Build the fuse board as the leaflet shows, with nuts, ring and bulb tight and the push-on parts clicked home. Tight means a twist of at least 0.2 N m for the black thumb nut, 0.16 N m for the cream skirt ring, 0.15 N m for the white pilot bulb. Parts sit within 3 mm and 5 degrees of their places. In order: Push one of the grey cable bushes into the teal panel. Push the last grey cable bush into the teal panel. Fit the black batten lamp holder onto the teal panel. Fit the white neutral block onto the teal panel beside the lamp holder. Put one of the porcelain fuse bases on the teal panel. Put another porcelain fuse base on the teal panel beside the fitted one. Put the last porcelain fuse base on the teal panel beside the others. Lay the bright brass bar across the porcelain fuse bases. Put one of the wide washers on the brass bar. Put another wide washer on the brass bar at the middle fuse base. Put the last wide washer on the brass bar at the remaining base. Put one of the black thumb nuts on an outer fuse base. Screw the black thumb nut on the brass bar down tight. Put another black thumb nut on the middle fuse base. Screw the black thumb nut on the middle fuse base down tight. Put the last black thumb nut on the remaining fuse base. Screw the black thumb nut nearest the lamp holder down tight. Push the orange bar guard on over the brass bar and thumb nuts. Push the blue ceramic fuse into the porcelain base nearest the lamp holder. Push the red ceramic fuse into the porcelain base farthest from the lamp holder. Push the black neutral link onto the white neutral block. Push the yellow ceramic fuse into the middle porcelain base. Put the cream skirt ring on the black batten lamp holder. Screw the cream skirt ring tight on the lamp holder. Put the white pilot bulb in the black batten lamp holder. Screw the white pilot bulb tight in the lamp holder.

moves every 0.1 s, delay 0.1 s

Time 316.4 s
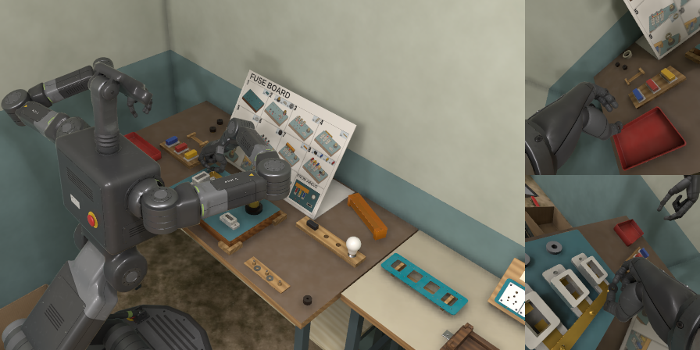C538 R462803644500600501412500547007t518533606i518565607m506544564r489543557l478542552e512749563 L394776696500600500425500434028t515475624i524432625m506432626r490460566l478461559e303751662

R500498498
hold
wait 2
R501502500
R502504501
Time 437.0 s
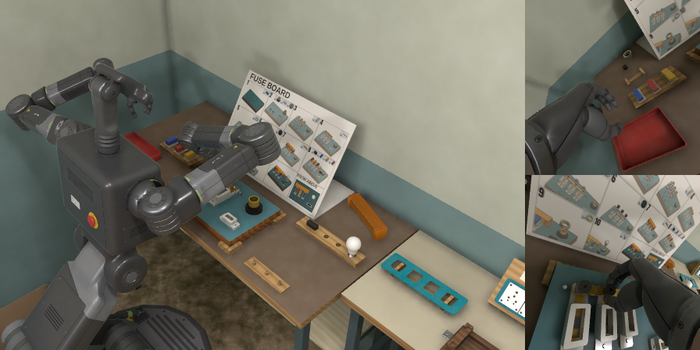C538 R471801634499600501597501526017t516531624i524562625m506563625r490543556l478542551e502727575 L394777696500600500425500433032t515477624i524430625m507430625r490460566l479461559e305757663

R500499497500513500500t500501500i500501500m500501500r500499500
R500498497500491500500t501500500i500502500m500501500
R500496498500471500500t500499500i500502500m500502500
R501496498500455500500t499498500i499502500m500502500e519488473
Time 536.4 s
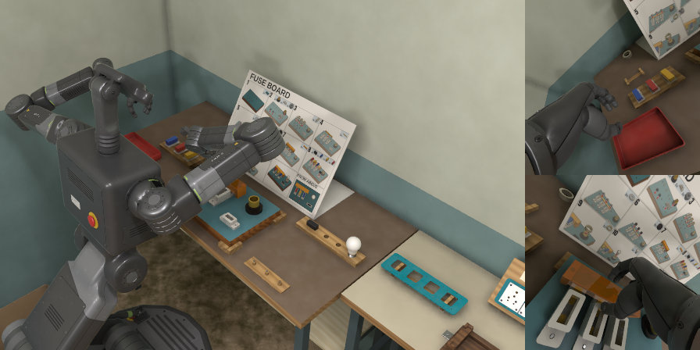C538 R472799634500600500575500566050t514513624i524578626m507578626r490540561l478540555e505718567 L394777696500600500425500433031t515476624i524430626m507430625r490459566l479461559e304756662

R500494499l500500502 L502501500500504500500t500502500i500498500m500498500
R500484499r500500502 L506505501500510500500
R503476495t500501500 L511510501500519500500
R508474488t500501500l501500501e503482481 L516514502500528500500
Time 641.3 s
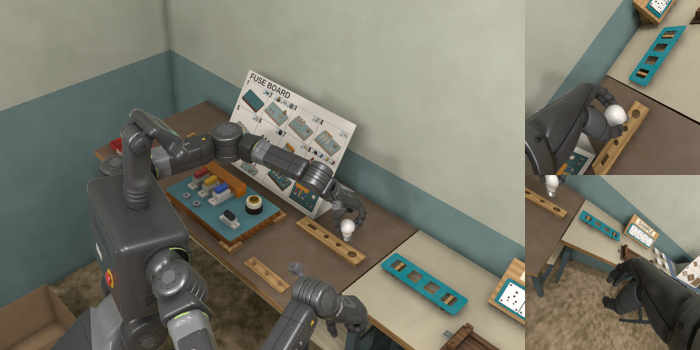C538 R550777458500600500588500547028t515525625i524568625m507568625r490541566l479539559e484752386 L565787559501600500405501468037t515480624i524428625m506428625r491459558l479460553e476740599

L450486529500478501500t500485497r499499499l500499499e479489529
L449488529500477501500e478488527
L449488529500477501500e476483525
L449488530500477501500r500499499l500500499e476483522
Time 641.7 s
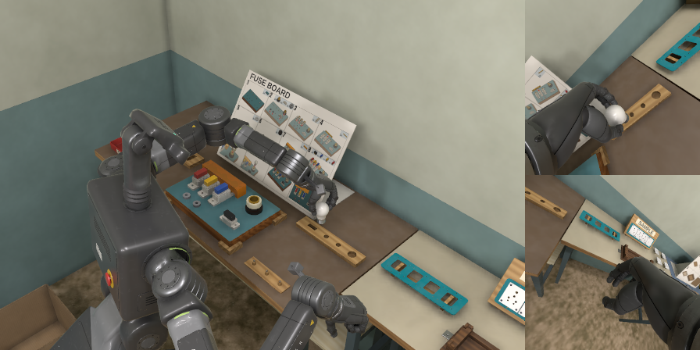C538 R550777458500600500588500547028t515525625i524568625m507568625r490541566l479539559e484752386 L548781570501600500417501444037t515480624i524428625m506428625r490458557l478459552e468735612

L449488530500477501500
L448489530500477501500e474485520
L448489529499477501500e470472517
Re500499500 L449488530500477501500e467463513
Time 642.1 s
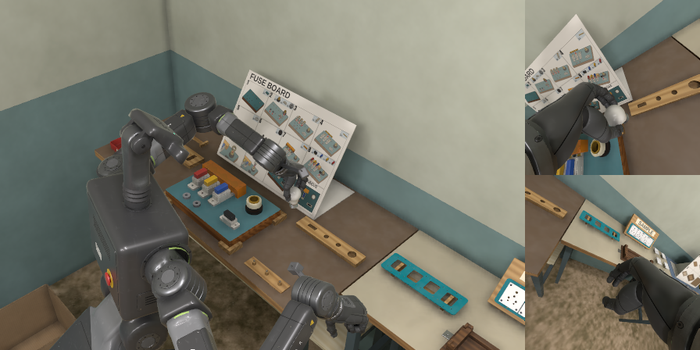C538 R550777458500600500588500547028t515525625i524568625m507568625r490541566l479539559e484752386 L525776583502600500442501418037t515480624i524428625m506428625r490458556l478458551e457729622

L451489529500478501500e465461509
L451495528500478502500e465465507
L460503523499482502500e471473504
L472512517499487501500e482485502
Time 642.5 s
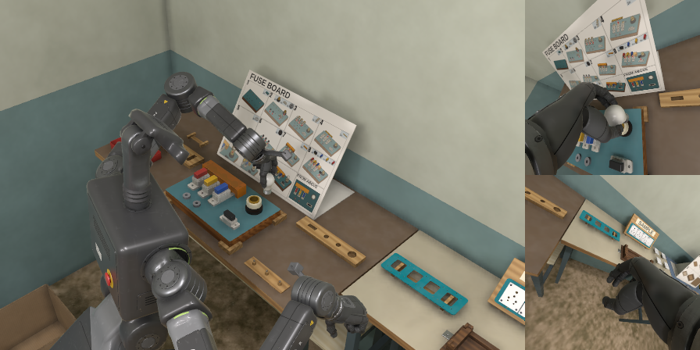C538 R550777458500600500588500547028t515525625i524568625m507568625r490541566l479539559e484752386 L508773594502600500466501406037t515480624i524428625m506428625r490458556l478458551e442715627

L484520510500492501500e494499503
L493521505e502505502
L498515502
L499507500
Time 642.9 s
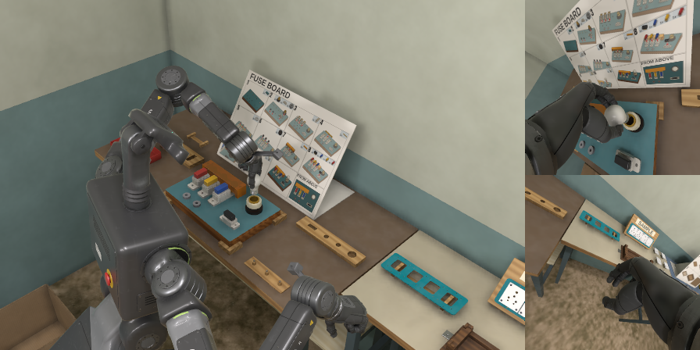C538 R550777458500600500588500547028t515525625i524568625m507568625r490541566l479539559e484752386 L498779600501600500483500402037t515480624i524428625m506428625r490458556l478458551e438712628

L499501500
hold
hold
hold
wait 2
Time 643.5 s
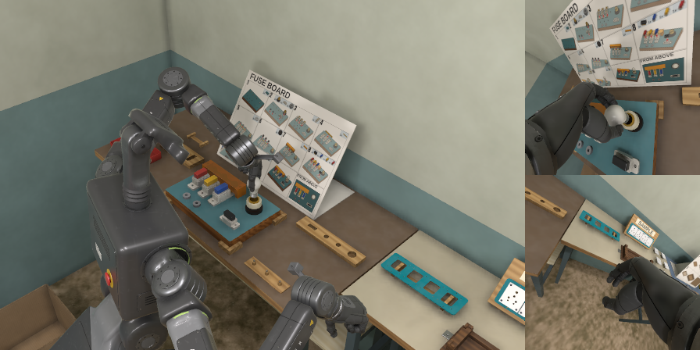C538 R550777458500600500588500547028t515525625i524568625m507568625r490541566l479539559e484752386 L498781600500600500483500402037t515480624i524428625m506428625r490458556l478458551e439713628

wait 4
L500500501
hold
hold
hold
L500500500
L500502499
L500503498
L500504499t502485497m500507498r500499500
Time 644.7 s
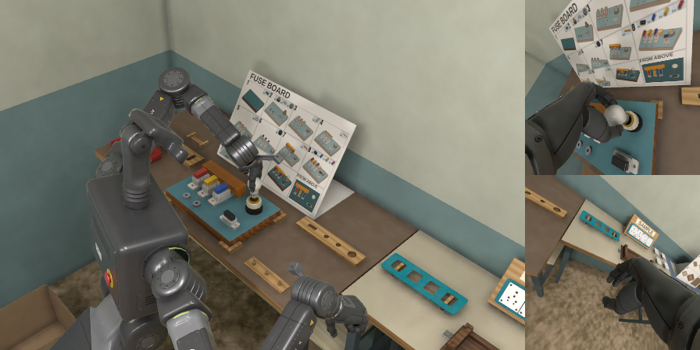C538 R550777458500600500588500547028t515525625i524568625m507568625r490541566l479539559e484752386 L498782599500600500483500402037t515480624i524428625m506428625r490458556l478458551e439713628

L500504500
L500504501
L499504501
L499505500
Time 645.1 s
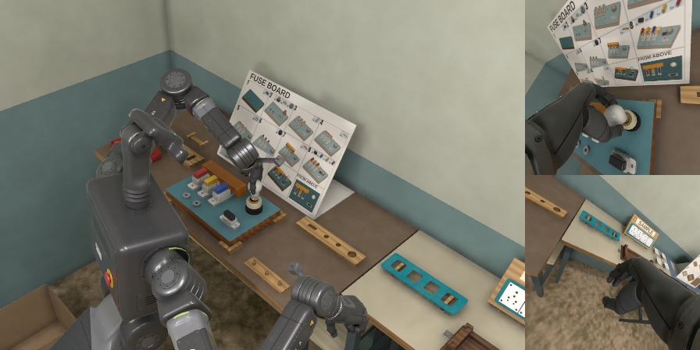C538 R550777458500600500588500547028t515525625i524568625m507568625r490541566l479539559e484752386 L498783599500600500483500402037t515480624i524428625m506428625r490457556l478458551e440714628

L499505500
L499504501
L499503501
hold
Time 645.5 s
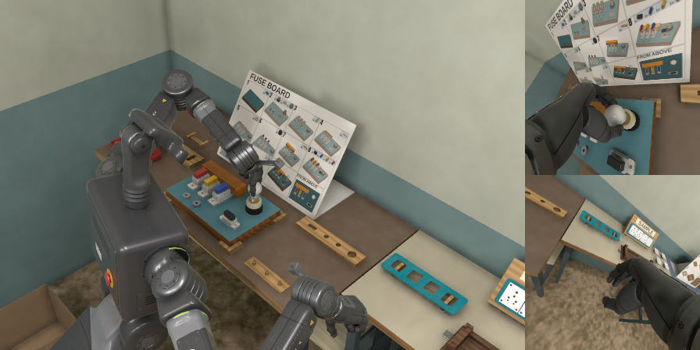C538 R550777458500600500588500547028t515525625i524568625m507568625r490541566l479539559e484752386 L498786599500600500483500402037t515480624i524428625m506428625r490457556l478458551e441715628

hold
hold
L500499500499516500500
L499499500499533500500
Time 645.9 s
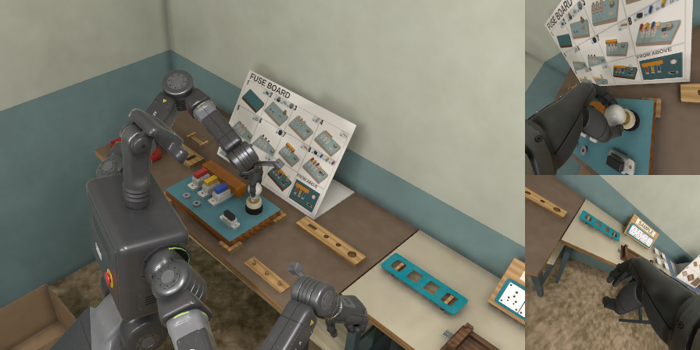C538 R550777458500600500588500547028t515525625i524568625m507568625r490541566l479539559e484752386 L498786599500600500483500402037t515480624i524428625m506428625r490457556l478458551e441715628

L498500501499546500500e459506519
L498500501500552500500
L498501500500556499500
L499501500500556499500e447520517
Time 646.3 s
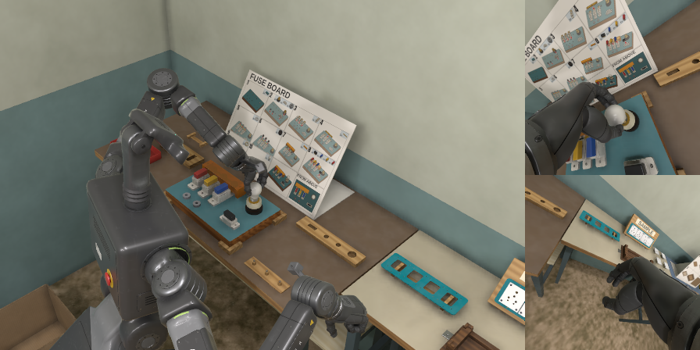C538 R549777458500600500588500547028t515525625i524568625m507568625r490541566l479539559e484752386 L498786599499600500431499428037t515480624i524428625m506428625r490457556l478458551e426718635

L499501501499551499500e456511509
L500501502499546499500
L500501501499542499500
L501501501499539499500
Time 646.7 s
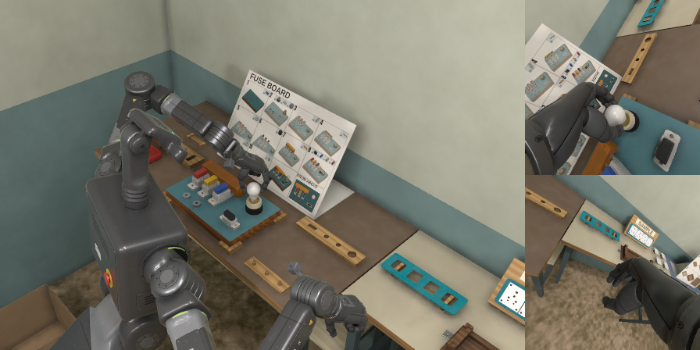C538 R549777458500600500588500547028t515525625i524568625m507568625r490541566l479539559e484752386 L497786599499600500400499492038t515481624i524428625m506429625r490457556l478458551e409723640

L502501501499538499500
L502501501499538499500t501484497m500505499e502517504
L501501500499540499500
L501501500499542499500
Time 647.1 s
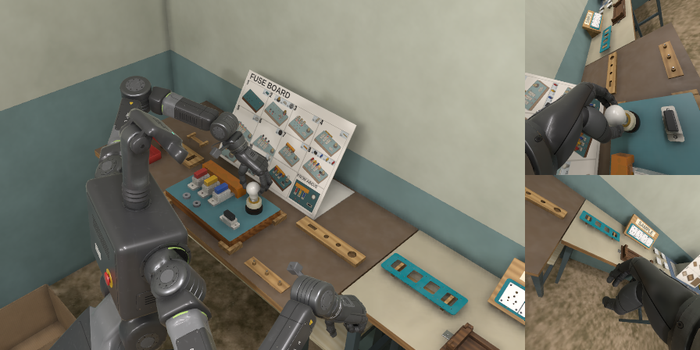C538 R549777458500600500588500547028t515525625i524568625m507568625r490541566l479539559e484752386 L497787599499600501411499546038t515481624i524428625m506429625r490457556l478458551e406729642

L501501499499547500500
L500500499499552500500e538510497
L501500498498556500500
L501500498498558500500e550505490
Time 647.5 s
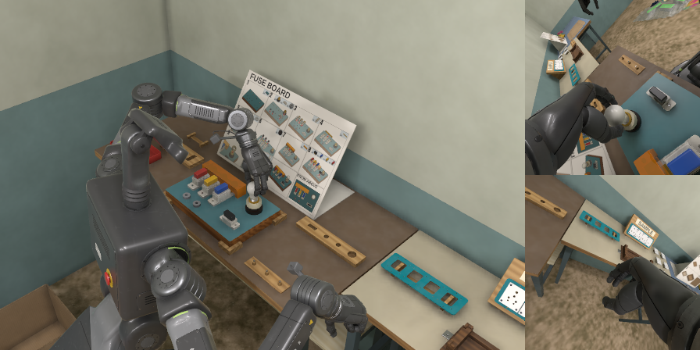C538 R549777458500600500588500547028t515525625i524568625m507568625r490541566l479539559e484752386 L498787600500600502457499590038t515481624i524428625m506428626r490457556l478458551e416734642

L500501498498558501500
L500500499499558501500e552501482
L500500499499553501500
L500500499500547501500t499485497m500506498
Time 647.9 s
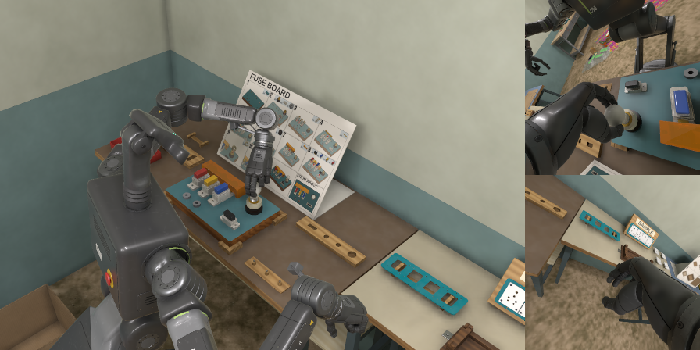C538 R550777458500600500588500547028t515525625i524568625m507568625r490541566l479539559e484752386 L498787600501600500535500594038t516481624i524428625m506428626r490457556l478458551e435736637

L500500498500532501500t499493499i499504499m500503499
L500500498500515501500t499500500i500501500m499500500
L499497499500494501500t499501500i500499500m500499500e497496501
L499493499500475501500t499502500i500499500m500498500
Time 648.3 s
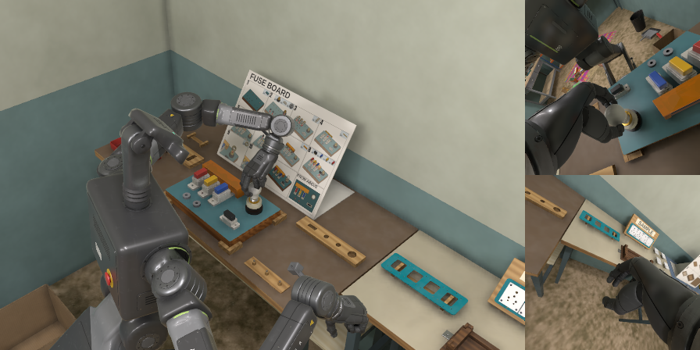C538 R550777458500600500588500547028t515525625i524568625m507568625r490541566l479539559e484752386 L498787600501600500573500569039t517481624i524427625m506428626r490457556l478458551e445736632

L499492499500460501500t500502500i500498500m500497500
L499495500500450500500t500503500i500497500m500496500e461498517
L498498500499445500500t500505500i500494500m500493500r500500503l500501501e452498518
L498498501499443500500t499503500r500503506l501502505
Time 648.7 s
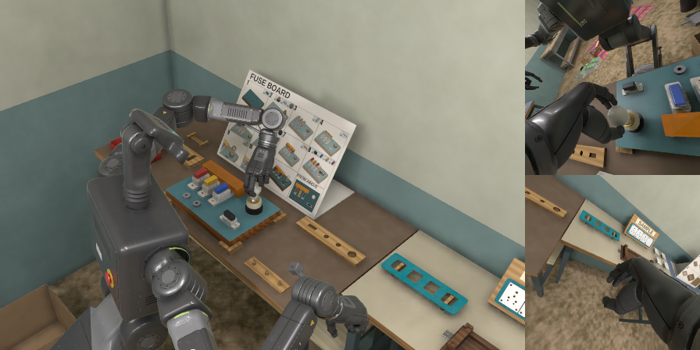C538 R550777458500600500588500547028t515525625i524568625m507568625r490541566l479539559e484752386 L498785599500600501532500595045t516484624i524424625m506424626r490457556l478458551e435735637

L498499500499443500500r500501504l501501504e451494511
L499499500500443500500r500502505l500501503
L499498500500447500500r500501505l500500502
L499499500499452499500r500502503e468487500
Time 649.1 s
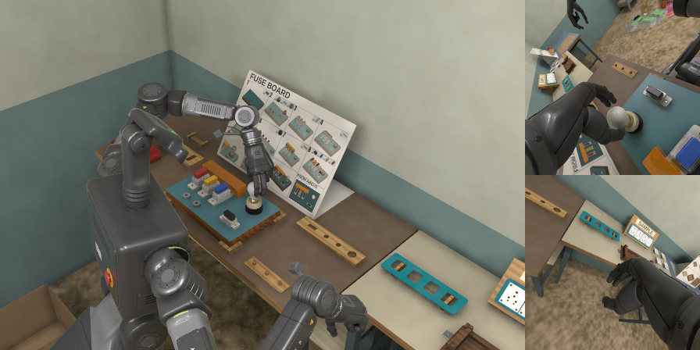C538 R550776458500600500588500547028t515525625i524568625m507568625r490541566l479539559e484751386 L498785599499600500454499589053t515487624i524420625m506419626r490459561l478460555e416732642

L499499500500457499500r500500502l501500502
L499499499500459500500
L500500499500460500500l500500502
L500500500500460500500l500500502
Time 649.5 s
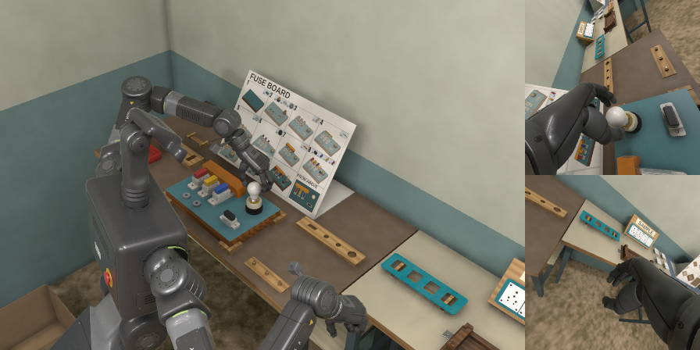C538 R549777458500600500588500547028t515525625i524568625m507568625r490541566l479539559e484751386 L498785599500600500410499543053t515487624i524420625m506419626r490460565l479461557e406727641

L500500501500459500500e509495498
L500499501500457500500
L500499501500454500500
L501498500500448500500e542479489
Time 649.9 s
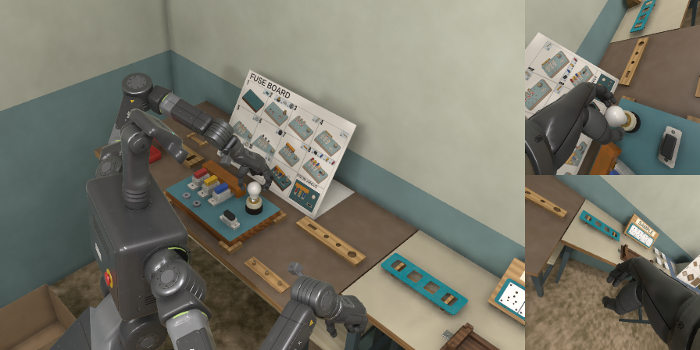C538 R549777458500600500588500547028t515525625i524568625m507568625r490541566l479539559e484752386 L498785599499600500401499487053t515487624i524420625m506419626r490460566l479461559e409724641

L501500500500445500500
L501500500501443501500
L500500501500445501500e555486476
L499500501500452501500
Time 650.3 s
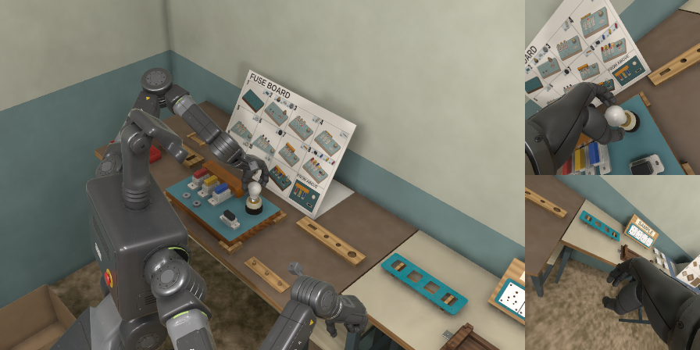C538 R549777458500600500588500547028t515525625i524568625m507568625r490541566l479539559e484752386 L498785599501600499437500423053t515487624i524420625m506419626r490460566l479461559e427717635

L499500501500464501500t500495500i500505500m500505500
L499500500
L499499500500502501500t500495500i500505500m500506500
L498499500500522501500t500496500i500505500m500506500e484498507
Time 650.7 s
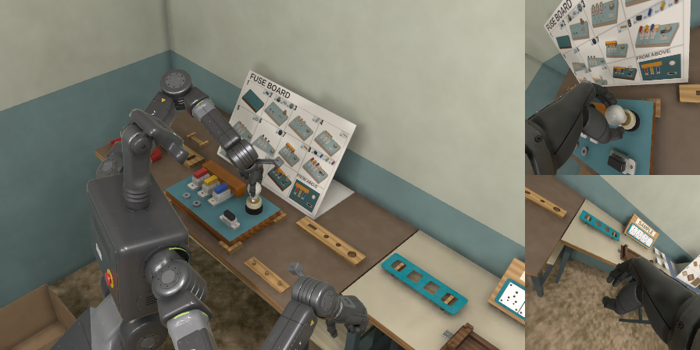C538 R550777458500600500588500547028t515525625i524568625m507568625r490541566l479539559e484752386 L498785599501600499482500402046t515484624i524423625m506422626r490460566l479461559e440715628

L498500501500537500500t500496500i500505500m500501499
L499501501500548500500t500496500i500501500
L499501500500555500500t500496500e448515522
L499501500500557499500t499500500
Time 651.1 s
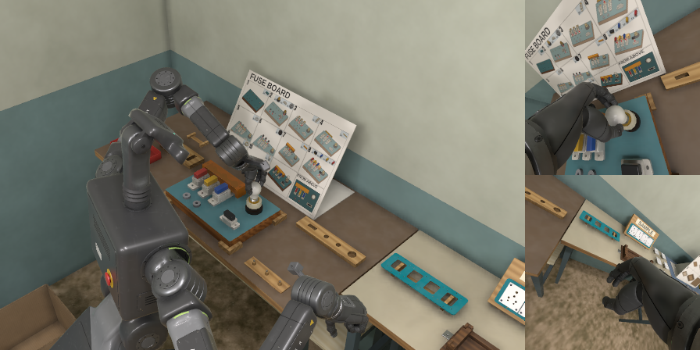C538 R550777458500600500588500547028t515525625i524568625m507568625r490541566l479539559e484752386 L498785599499600500441499420039t515479624i524427626m506424625r490460566l479461559e429717634

L499500501499554499500t500496499i499504499m500503500e450518514
L499500501499548499500t500490498i499507499m500506499r500500497l500500498e462514508
L500500501499543499500t501485497i499509499m500508499l501500497
L500500501499540499500r500500497
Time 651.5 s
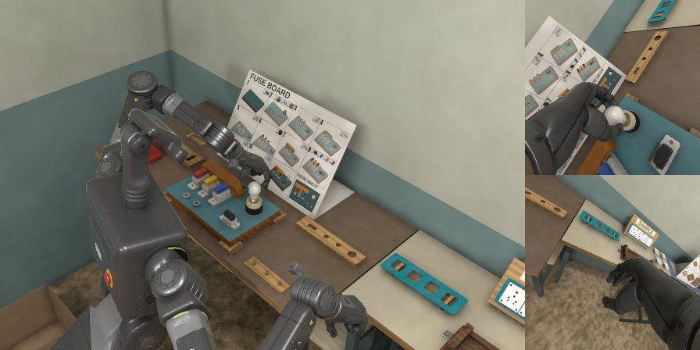C538 R549777458500600500588500547028t515525625i524568625m507568625r490541566l479539559e484752386 L498786599499600500402499482036t516478624i523428625m506425625r490460565l479461559e410723640

L500500502499539499500t500484496i500508498m500507498r500500497l501499498e490508502
L501500502499538499500r500500497l500500498e498513503
L501500501499539499500r500500497l500500498
L501500501499541499500t499485497i499506499r500500497l500500498
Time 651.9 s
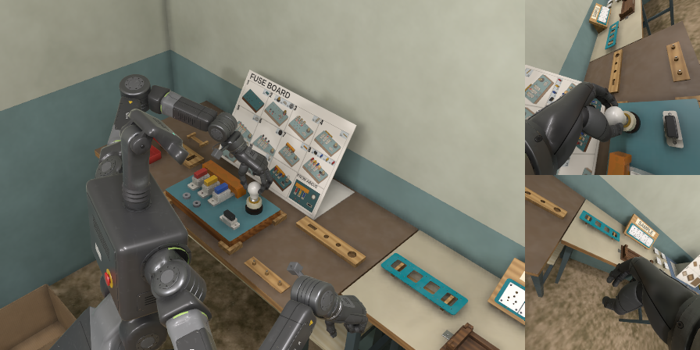C538 R549777458500600500588500547028t515525625i524568625m507568625r490541566l479539559e484752386 L497786599499600500407499537034t516478624i524431625m506427625r490460561l479460555e406727641

L502500501500542500500
L502500500500547500500r500499498l500499498
L502500500499553500500
L502501500499557500500e547508493
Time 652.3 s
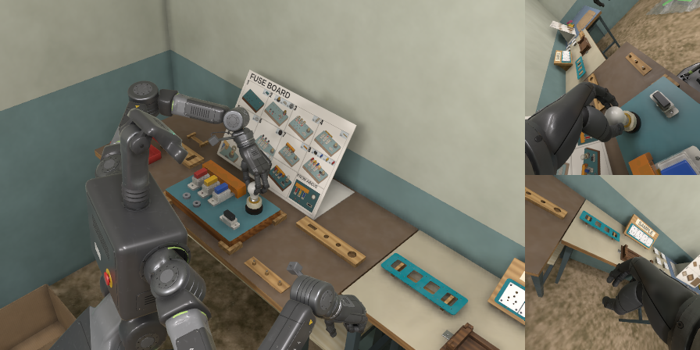C538 R549777458500600500588500547028t515525625i524568625m507568625r490541566l479539559e484752386 L497786599500600501445499583034t517478624i524431625m506428625r490460558l479460553e413733642

L503501499499557500500t497484497i499505499m500504499r499499499l500499499
L503501498500557500500e554501484
L502501498500557500500
L502501498500552501500m500505499r500499499
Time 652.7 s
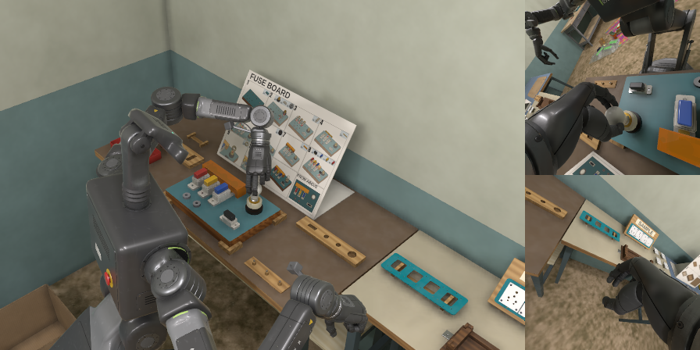C538 R549777458500600500588500547028t515525625i524568625m507568625r490541566l479539559e484752386 L497786600501600500511500599034t518478624i524431625m506428625r490459557l478459552e432735638

L502502498500543501500t497488497i499505499m500504499e534500483
L501501498500527501500t499495499i500502499m500502499
Lt500501500i500499500m500499500r500501500
L500502498t499501500
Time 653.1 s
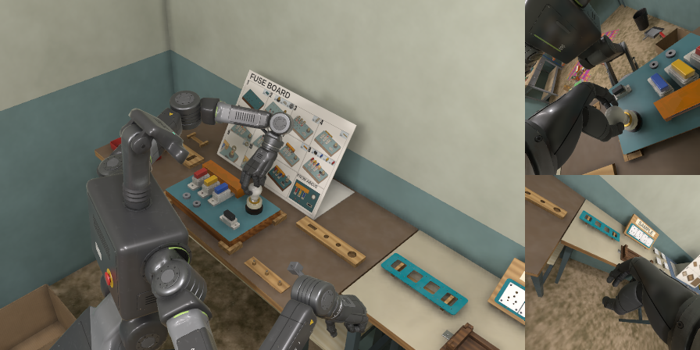C538 R550777458500600500588500547028t515525625i524568625m507568625r490541566l479539559e484752386 L498785600500600500573500569035t518478624i525430625m506427625r490458556l478458551e445735632

Lt499502500i500498500m500498500
Lt499502500i500498500m500497500
Lt498504500i500494500m500495500r500500501l500500501
Lt497507500i499490500m500494500r500500504l501502503
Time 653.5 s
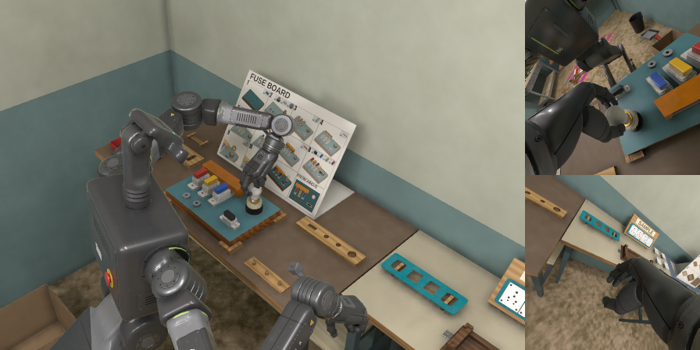C538 R550777458500600500588500547028t515525625i524568625m507568625r490541566l479539559e484752386 L498786599500600500574500568040t519481624i525427625m506425625r490459556l478458551e446735631

Lt496506500i499493500m500496500r500501503l500501503
Lt498503500i499497500r500501506l501503504
L498499501t499500500l501502503
Lr500500504l501501503
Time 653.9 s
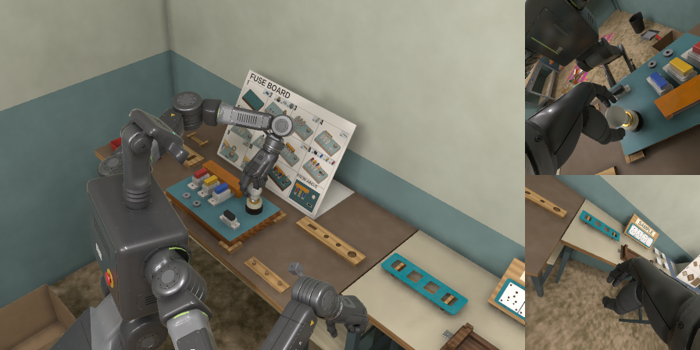C538 R550777458500600500588500547028t515525625i524568625m507568625r490541566l479539559e484752386 L498786599500600500574500568054t515488624i524419625m506419625r490460561l478460555e446735631

Lr500500502
Lr500500502l500500502
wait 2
L499498500500484500500l500499501
L499497501500467500500e477499512
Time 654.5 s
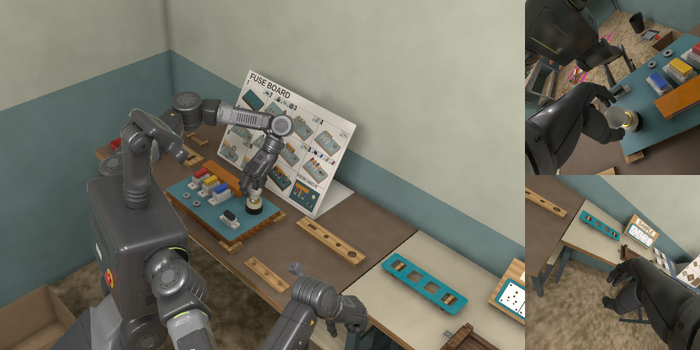C538 R550777458500600500588500547028t515525625i524568625m507568625r490541566l479539559e484752386 L498786599500600500574500568053t515487624i524419625m506419625r490460566l479462559e446735631

L498497502500454500500
L498498501500448500500e456499518
L498499500500444500500
L499499500499442499500e449497514
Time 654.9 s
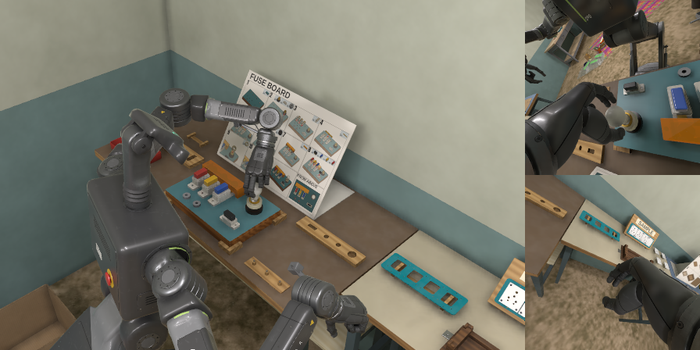C538 R550777458500600500588500547028t515525625i524568625m507568625r490541566l479539559e484752386 L498786599499600501525500597053t515487624i524419625m506419625r490460566l479461560e433735637

L499499501499443499500
L499498501500444499500e455491506
L499499500500448500500e462486501
L499498499499454499500
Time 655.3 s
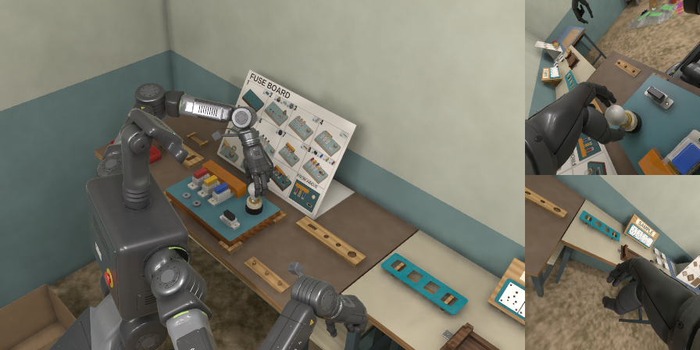C538 R549777458500600500588500547028t515525625i524568625m507568625r490541566l479539559e484752386 L498786600499600501447499585053t515487624i524419625m506419625r490460566l479461560e414733642

L500499500500458499500e480484498
L500500500500460500500
L500499500500462500500
L500499500500461500500e502494499
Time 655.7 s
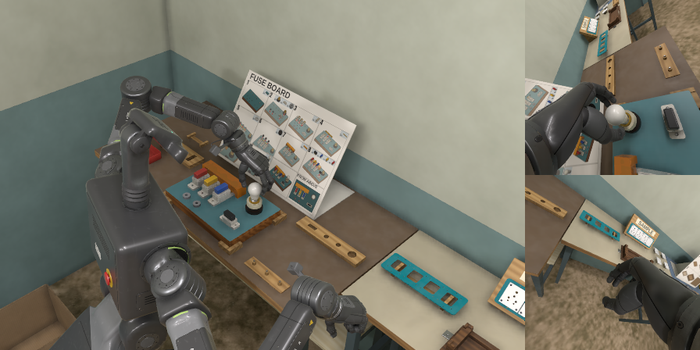C538 R549777458500600500588500547028t515525625i524568625m507568625r490541566l479539559e484752386 L498786599499600500408499539053t515487624i524419625m506419625r490460566l479461560e406727641

L500499500500459500500
L500500500500456500500
L500499501500453500500
L500500501500449500500
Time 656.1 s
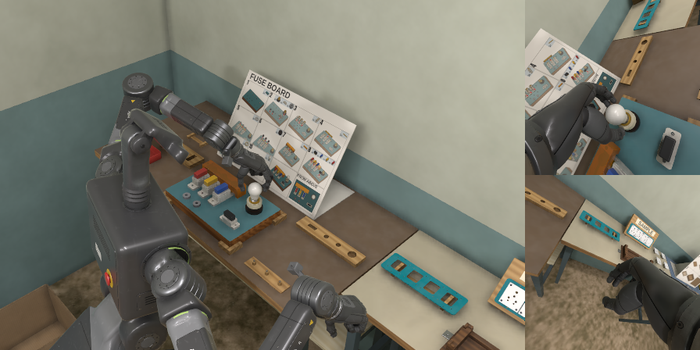C538 R549777458500600500588500547028t515525625i524568625m507568625r490541566l479539559e484752386 L497785599499600500402499482053t515487624i524419625m506419625r490460566l479461560e410724640

L501500500500445500500e553481484
L501500500501444501500
L500499501501447501500e553484476
L499499500500454501500
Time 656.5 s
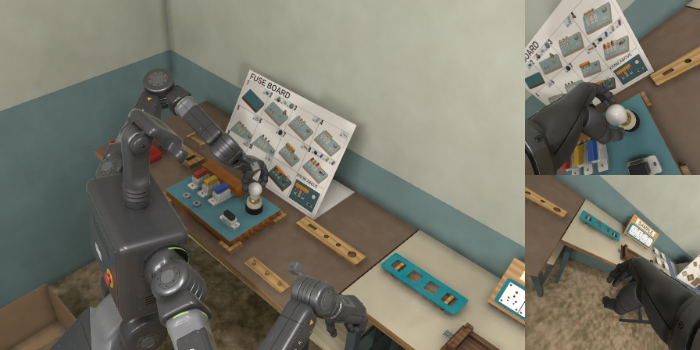C538 R550777458500600500588500547028t515525625i524568625m507568625r490541566l479539559e484752386 L498785599501600499440500420053t515487624i524419625m506419625r490460566l479461560e429717634

L498500500500468501500t500495500i500505500m500504500
hold
L499500501500506501500t500495500i500505500m500504500
L499499501500525501500t500496500i500505500m500504500
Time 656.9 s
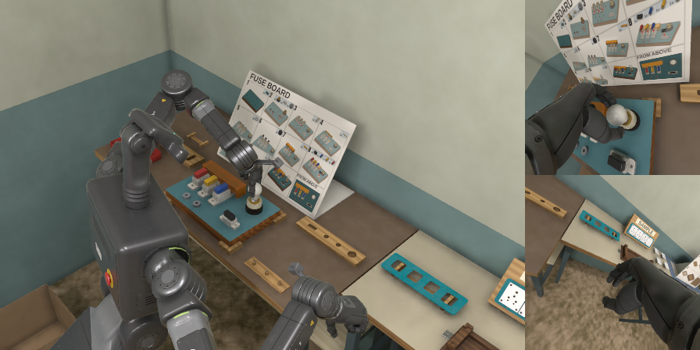C538 R550777458500600500588500547028t515525625i524568625m507568625r490541566l479539559e484752386 L498785599501600500482500402047t515484625i524422625m506422625r490460566l479461560e440715629

L499500501500541500500t500496500i500505500m500504500e465505517
L499501501500551499500t500496500i500505500m500504500
L498501500499555500500t500496500i500499500m500504500e446514521
L498501500499557500500t500497499i500502499m500501500
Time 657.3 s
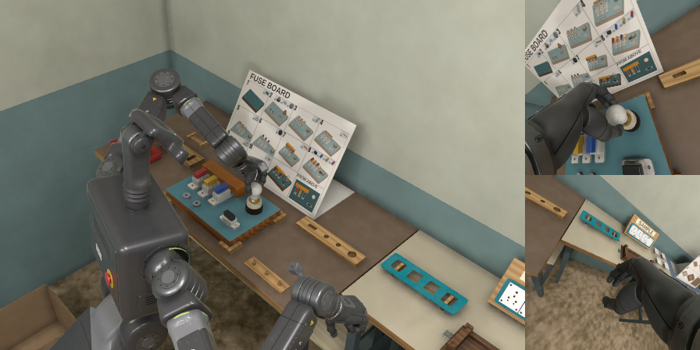C538 R550777458500600500588500547028t515525625i524568625m507568625r490541566l479539559e484752386 L498786599500600500437500422039t516480625i524426626m506427625r490460566l479461560e428718635

L499501500500554499500t500492498i499506499m500503499r500500499l500500498e452515512
L499501500500549499500t500487497i499509499m500506498r500500497
L500500500499544499500t500485497i499509499m500507498l501500497
L500500500499541499500i499509498m500508498r500500497e483509503
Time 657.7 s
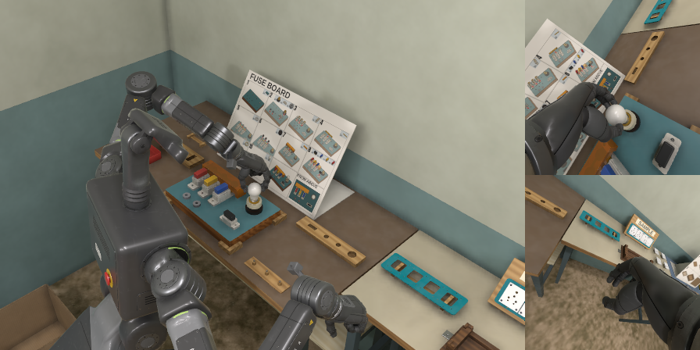C538 R549777458500600500588500547028t515525625i524568625m507568625r490541566l479539559e484752386 L498786599499600501401499486037t515478624i524426625m506427625r490460564l478461558e410723640

L500500501499539499500r500500497l501499498
L500500501499538499500t502485497r500500497l500500498e500505501
L500500501499539499500r500500497l500500498
L500500500500540499500
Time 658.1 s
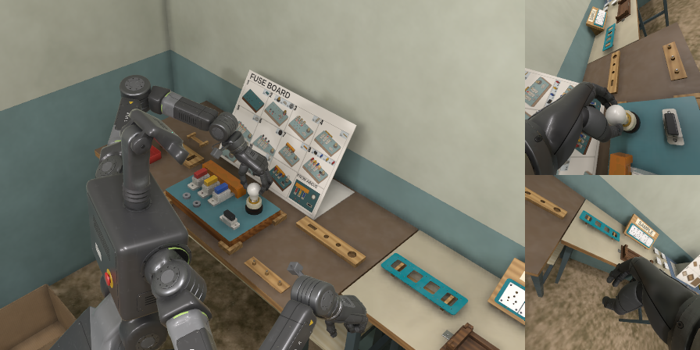C538 R549777458500600500588500547028t515525625i524568625m507568625r490541566l479539559e484752386 L497786599499600500409500541036t515479624i523427625m506428625r490460561l479460555e406727641

L500501500500542500500m500506498r500499497l500499498
L500501500500548500500e531510499
L500501500500554500500
L500501500499557499500t500485497r499499499l500499498e548506492
